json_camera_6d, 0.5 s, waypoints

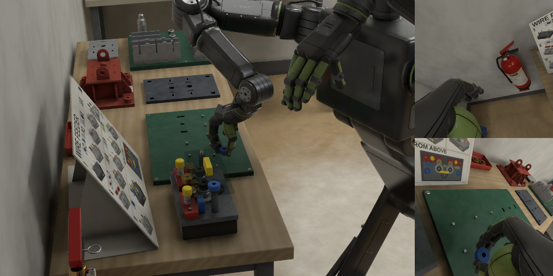R 43 30 1723, 5 88 47, -67 -32 67, 17, tips 15 31 124, 24 62 125, 6 65 125, -10 40 60, -21 40 54. L 188 -82 1167, 4 88 47, 85 -28 45, 96, tips 15 12 123, 21 -106 124, 4 -106 125, -13 -107 122, -28 -104 102. Base. Camera 1766, -4 -88 -47
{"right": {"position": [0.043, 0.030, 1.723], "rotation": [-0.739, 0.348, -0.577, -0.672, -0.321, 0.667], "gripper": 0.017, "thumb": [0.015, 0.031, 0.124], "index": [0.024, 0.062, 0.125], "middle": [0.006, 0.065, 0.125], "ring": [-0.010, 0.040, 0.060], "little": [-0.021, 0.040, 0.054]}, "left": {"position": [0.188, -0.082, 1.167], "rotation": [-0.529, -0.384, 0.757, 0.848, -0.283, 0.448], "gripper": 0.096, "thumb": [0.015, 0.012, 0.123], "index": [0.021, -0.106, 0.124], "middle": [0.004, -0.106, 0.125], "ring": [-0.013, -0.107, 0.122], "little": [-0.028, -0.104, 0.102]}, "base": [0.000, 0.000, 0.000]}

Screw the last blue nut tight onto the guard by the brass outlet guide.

{"right": {"position": [0.005, -0.019, 1.661], "rotation": [-0.451, 0.445, -0.774, -0.891, -0.178, 0.416], "gripper": 0.003, "thumb": [0.015, 0.042, 0.121], "index": [0.023, 0.057, 0.124], "middle": [0.006, 0.057, 0.122], "ring": [-0.010, 0.041, 0.057], "little": [-0.021, 0.040, 0.052]}, "left": {"position": [0.188, -0.081, 1.166], "rotation": [-0.529, -0.384, 0.757, 0.848, -0.283, 0.449], "gripper": 0.096, "thumb": [0.015, 0.012, 0.123], "index": [0.021, -0.106, 0.124], "middle": [0.004, -0.106, 0.125], "ring": [-0.013, -0.107, 0.122], "little": [-0.028, -0.104, 0.102]}, "base": [0.000, 0.000, 0.000]}
